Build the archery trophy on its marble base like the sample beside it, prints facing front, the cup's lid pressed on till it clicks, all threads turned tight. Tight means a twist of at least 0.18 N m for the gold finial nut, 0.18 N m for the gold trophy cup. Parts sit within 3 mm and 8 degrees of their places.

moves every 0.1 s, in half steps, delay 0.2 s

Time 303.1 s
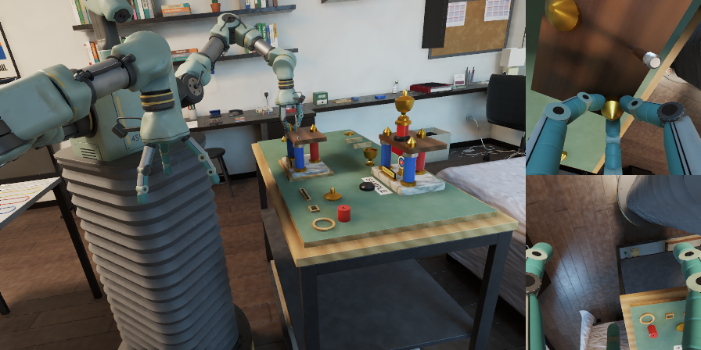C521 R445554397500600500555500583142t500418647i571541647m429541647e406510342 L518568552500600500449501414019t500517646i516490646m485492645e467472585

L498496499500534500500
L498496499500534500500i473523478m530511480
L496496499500532500500
L496496500500526500500i475525478m532509479
L496496500500520500500
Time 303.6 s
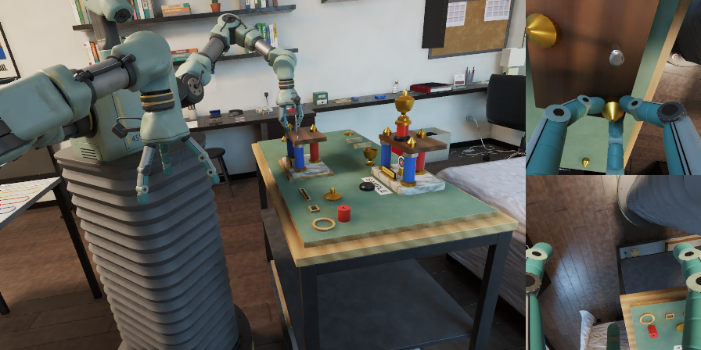C521 R445554397500600500555500583142t500418647i571541647m429541647e405510341 L518568552500600500430500429019t500517646i513488646m483494646e467472585

L496496500500514500500
L496496500500512500500i475525478m533507479
L496496500500512500500
L496496500500500500500i475526478
hold
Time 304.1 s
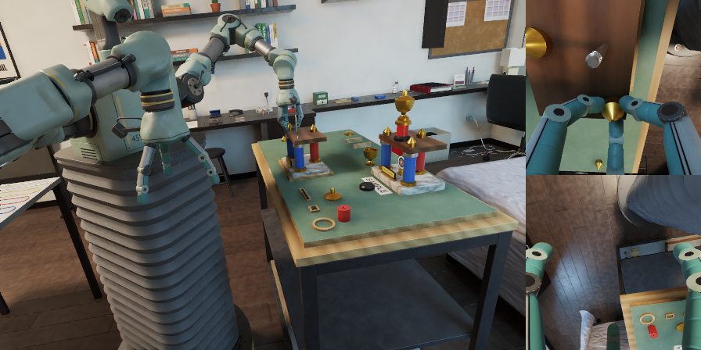C521 R446554397500600500555500583142t500418647i571541647m429541647e406510341 L518568552500600500422500437019t500516645i514489646m483494645e467472585

Li475526477m534506479
hold
hold
Lt500478488i474522479m532508480
L498498499t500489495i487511492m515505493
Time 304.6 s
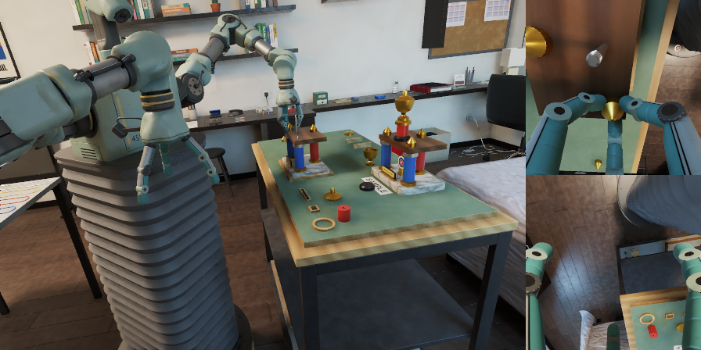C521 R445554397500600500555500583142t500418647i571541647m429541647e406510341 L518568552500600500424500435019t500516645i516491646m484493646e467472585

Lt500501500i499499500m500501500
Lt500502500i501499500m499499500
L496494500t500503500i502499500m498498500
L496478500t500503500i503499500m498497500
L496458505500498500500t500509500i508496500m493494500
L496444528500484500500t500512500i512493499m491493500
L496444558501466498500i509495500
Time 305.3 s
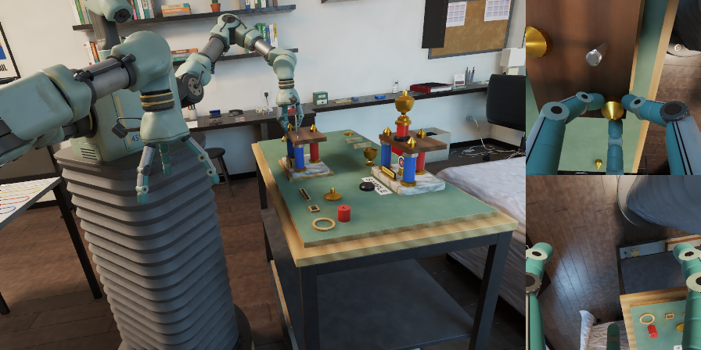C521 R446554397500600500555500583142t500418647i571541647m429541647e406510342 L518567552500600500424500436027t500521646i519489647m480491646e466471585

L494468596500446500500m495496500
L496498622500432500500t500502501
L495528635500424500500
L496544637500422500500
L495552635500422500500
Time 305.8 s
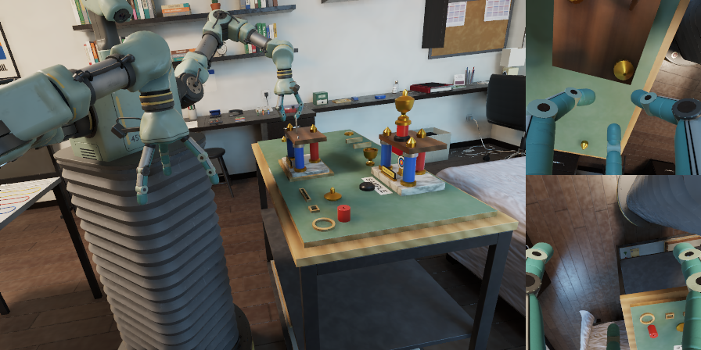C521 R445553397500600500555500583142t500418647i571541647m429541647e406510341 L517560568500600500447500415049t500532646i528484647m472484646e457469587

L493552634500424500500
L494554632503424499500
L493554634503424499500
L494554632503424499500
L493554634502424501500
